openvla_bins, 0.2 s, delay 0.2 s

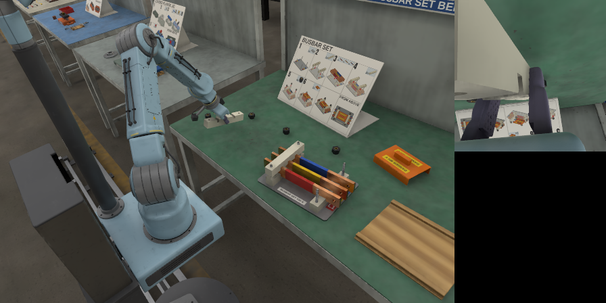R -23 -143 1367, 41 55 72, -56 -48 68, 30. Camera 824, -12 -77 -63

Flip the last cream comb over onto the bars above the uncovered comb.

145 132 104 109 117 171 0
